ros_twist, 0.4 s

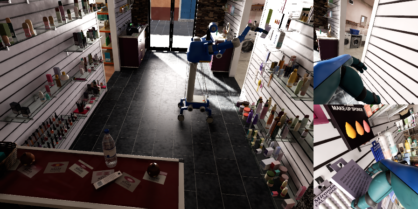R 761 -172 1513, 87 30 -39, 33 -94 1, 79, tips 15 0 124, 21 94 126, 4 94 125. L 581 215 1234, 76 -28 -59, -35 -94 0, 78, tips 15 0 125, 21 -93 125, 4 -93 125. Base. Camera -421 -3069 2113, -7 84 -53, 100 9 1

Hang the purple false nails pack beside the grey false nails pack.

right_twist: {linear: {x: 0.025, y: 0.004, z: -0.019}, angular: {x: 0.02, y: -0.06, z: -0.05}}
right_gripper: {position: 0.064}
right_thumb: {thumb_x: 0.000, thumb_y: 0.000, thumb_z: 0.000}
right_index: {index_x: 0.000, index_y: 0.000, index_z: 0.000}
right_middle: {middle_x: 0.000, middle_y: 0.000, middle_z: 0.000}
left_twist: {linear: {x: 0.000, y: 0.000, z: 0.000}, angular: {x: 0.00, y: 0.00, z: 0.00}}
left_gripper: {position: 0.078}
left_thumb: {thumb_x: 0.000, thumb_y: 0.000, thumb_z: 0.000}
left_index: {index_x: 0.000, index_y: 0.000, index_z: 0.000}
left_middle: {middle_x: 0.000, middle_y: 0.000, middle_z: 0.000}
cmd_vel: {linear: {x: 0.000, y: 0.000}, angular: {z: 0.000}}
